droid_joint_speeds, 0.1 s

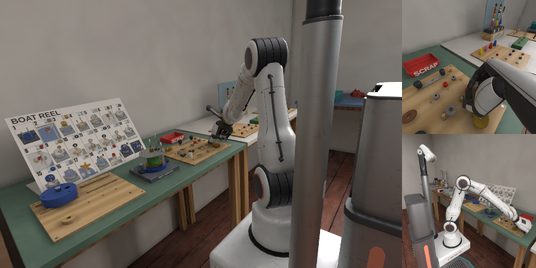R joints 40 10 118 59 14 -27, 603 -336 7, 48 26 -84, 47 -88 -1, 0, tips 25 53 155, 27 78 157, 9 61 95, -14 58 85, -31 57 77. Torso joints 365. Base. Camera -160 533 426, 66 -69 -30, -74 -67 -8

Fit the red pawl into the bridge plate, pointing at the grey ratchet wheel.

[-0.07, -0.22, -0.01, -0.99, 0.11, 0.99, 1.00, 0.000, 0.000, 0.000, 0.000, 0.000, 0.000, 0.000, 0.000, 0.000, 0.000, 0.000, 0.000, 0.000, 0.000, 0.000, 0.000, 0.000, 0.000, 0.00]
